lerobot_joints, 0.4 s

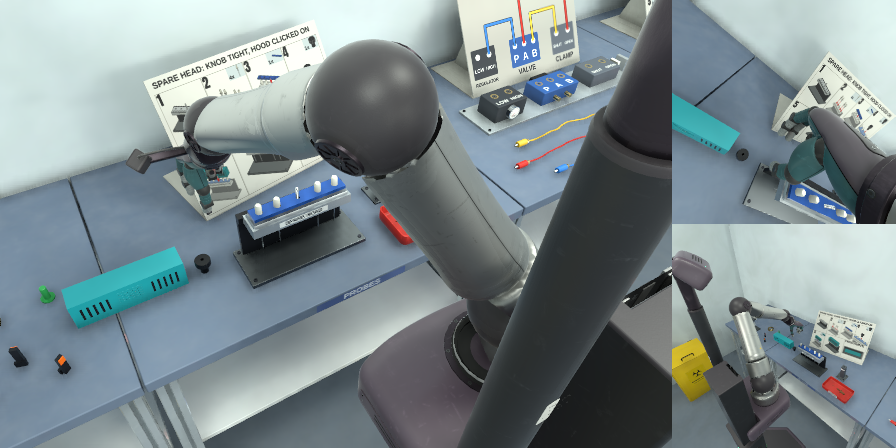R joints -71 34 -51 102 18 23 18, 533 245 1046, 0 0 -100, 100 1 0, 42, tips 15 18 124, 24 75 125, 6 75 125, -10 40 66, -21 39 60. Torso joints 728. Base. Camera -160 380 1657, 61 -35 -71, -49 -87 1
{"j1.pos": -71.2, "j2.pos": 33.6, "j3.pos": -51.2, "j4.pos": 102.3, "j5.pos": 17.8, "j6.pos": 22.7, "j7.pos": 17.8, "grip.pos": 44, "thumb_x.pos": 15.1, "thumb_y.pos": 18.3, "thumb_z.pos": 124.4, "index_x.pos": 23.9, "index_y.pos": 75.4, "index_z.pos": 125.3, "middle_x.pos": 6.0, "middle_y.pos": 75.4, "middle_z.pos": 125.2, "ring_x.pos": -9.8, "ring_y.pos": 40.2, "ring_z.pos": 66.0, "little_x.pos": -21.0, "little_y.pos": 39.4, "little_z.pos": 59.7, "t1.pos": 727.7, "forward.pos": 0.0, "left.pos": 0.0, "turn_left.pos": 0.0}

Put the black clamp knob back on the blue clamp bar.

{"j1.pos": -65.7, "j2.pos": 44.0, "j3.pos": -41.7, "j4.pos": 101.8, "j5.pos": 22.7, "j6.pos": 12.5, "j7.pos": 19.3, "grip.pos": 44, "thumb_x.pos": 15.2, "thumb_y.pos": 18.4, "thumb_z.pos": 124.4, "index_x.pos": 23.8, "index_y.pos": 75.7, "index_z.pos": 125.3, "middle_x.pos": 5.9, "middle_y.pos": 75.7, "middle_z.pos": 125.2, "ring_x.pos": -9.9, "ring_y.pos": 40.1, "ring_z.pos": 66.0, "little_x.pos": -20.7, "little_y.pos": 39.4, "little_z.pos": 59.8, "t1.pos": 727.6, "forward.pos": 0.0, "left.pos": 0.0, "turn_left.pos": 0.0}
